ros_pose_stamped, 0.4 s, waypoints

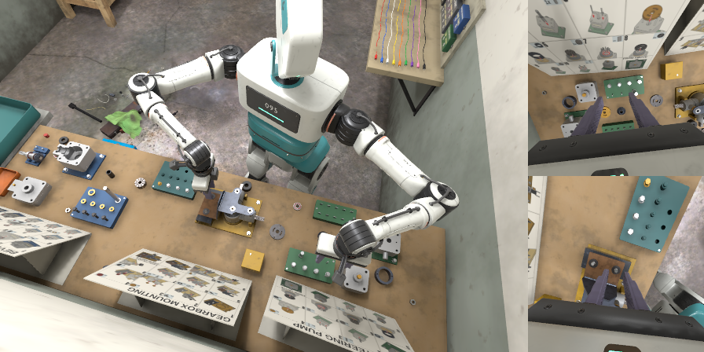R 406 -82 105, 0 0 -100, -87 -50 0, 35. L 400 400 213, 0 0 -100, 35 -94 0, 60. Base. Camera 674 333 1090, -39 -26 -88, -59 81 2
right_pose: {position: {x: 0.4055, y: -0.0820, z: 0.1049}, orientation: {x: -0.866, y: 0.501, z: 0.001, w: 0.002}}
right_gripper: {position: 0.0345}
left_pose: {position: {x: 0.4002, y: 0.4000, z: 0.2126}, orientation: {x: 0.984, y: 0.177, z: 0.001, w: 0.001}}
left_gripper: {position: 0.0600}
base: {forward: 0.0000, left: 0.0000, turn_left: 0.000}

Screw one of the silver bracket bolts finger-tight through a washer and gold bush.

right_pose: {position: {x: 0.4142, y: -0.1096, z: 0.1489}, orientation: {x: -0.945, y: 0.328, z: -0.002, w: -0.001}}
right_gripper: {position: 0.0245}
left_pose: {position: {x: 0.4002, y: 0.4000, z: 0.2125}, orientation: {x: 0.984, y: 0.177, z: 0.001, w: 0.000}}
base: {forward: 0.0000, left: 0.0001, turn_left: 0.000}
